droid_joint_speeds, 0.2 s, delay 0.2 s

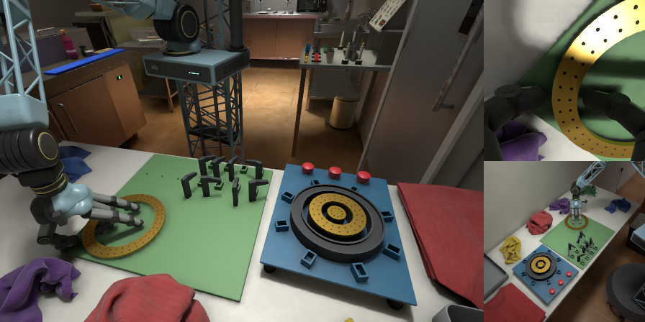R joints 3 60 27 91 -37 39 -103, 755 201 16, -2 1 -100, -83 56 2, 39, tips 0 -32 158, 30 125 157, 0 30 160, -30 124 157. Torso joints 574. Camera 889 744 533, -70 -39 -60, -47 88 -3

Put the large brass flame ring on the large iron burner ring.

[0.00, 0.00, 0.00, 0.00, 0.00, 0.00, 0.00, 0.77, 0.000, 0.017, -0.002, 0.000, 0.000, 0.000, 0.000, -0.011, -0.003, 0.000, 0.000, 0.000, 0.000]
